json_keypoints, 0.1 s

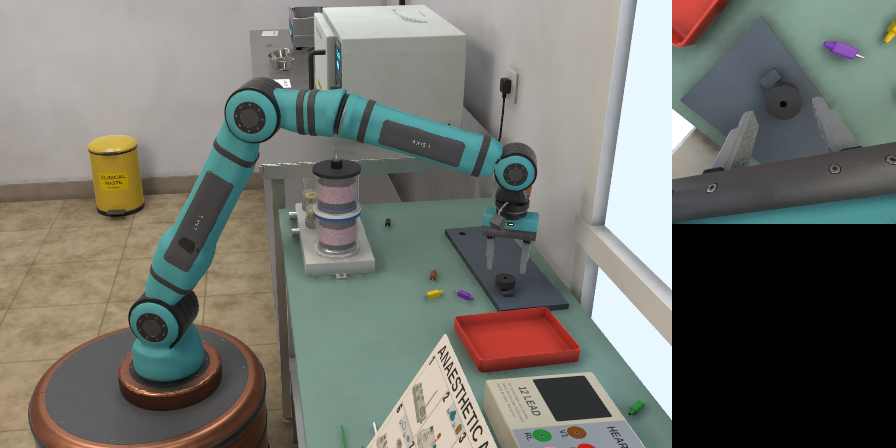R 870 -82 74, 0 0 -100, -98 19 0, 59. Base. Camera 685 -1605 849, -11 90 -41, 99 11 -1
{"arm": {"points": [870.9, -82.3, 194.4, 909.1, -89.4, 74.2, 831.8, -74.8, 74.5]}, "base": [0.0, 0.0, 0.000]}

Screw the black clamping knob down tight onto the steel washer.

{"arm": {"points": [870.8, -82.4, 189.1, 909.0, -89.6, 69.0, 831.7, -74.9, 69.3]}, "base": [0.1, 0.0, 0.000]}
